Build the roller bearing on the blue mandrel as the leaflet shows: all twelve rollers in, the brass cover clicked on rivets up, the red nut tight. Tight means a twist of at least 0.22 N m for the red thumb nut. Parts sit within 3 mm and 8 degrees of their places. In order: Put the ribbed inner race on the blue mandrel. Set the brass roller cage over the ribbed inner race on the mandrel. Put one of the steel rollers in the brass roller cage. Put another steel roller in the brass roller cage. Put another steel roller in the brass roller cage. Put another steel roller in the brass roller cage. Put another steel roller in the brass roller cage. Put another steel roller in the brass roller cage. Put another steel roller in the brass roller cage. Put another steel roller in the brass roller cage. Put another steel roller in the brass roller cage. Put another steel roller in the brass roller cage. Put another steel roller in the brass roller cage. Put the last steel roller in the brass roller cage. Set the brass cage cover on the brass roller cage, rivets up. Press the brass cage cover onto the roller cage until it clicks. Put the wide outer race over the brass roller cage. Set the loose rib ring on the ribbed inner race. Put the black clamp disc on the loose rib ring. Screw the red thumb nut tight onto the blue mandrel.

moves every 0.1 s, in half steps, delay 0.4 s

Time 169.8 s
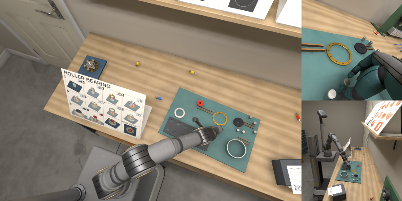C569 R567741300496598517597500523014t512521605i512558606m505537562e486651257

Rt500506500i501493500
Rt500506500i501492500
Rt500505500
Rt501503499i501495498
R501500502t501507497i502491496m500500498
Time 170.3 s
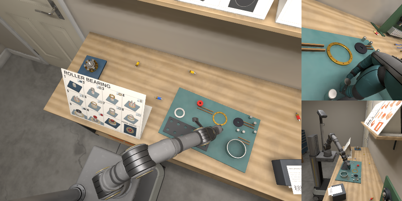C569 R567741300496598517597500523006t513526605i513552606m505537562e486651257

Rt501508497m500500497
Rt501511497i501491497
Rt501510498m500500497
hold
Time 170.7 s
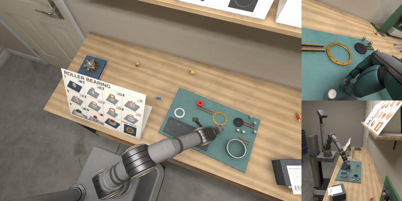C569 R567741300496598517597500523004t513527605i514549606m505537562e486651257

hold
Ri502490497m500500497
hold
hold
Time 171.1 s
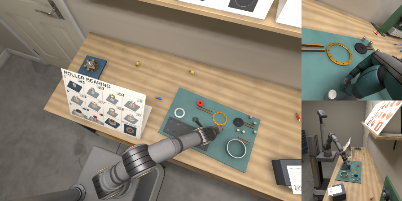C569 R567741300496598517597500523003t513528605i513549606m505537558e486651257

R500474500
R500446500500502500500
R498402501500514500500
R491374508498530501500
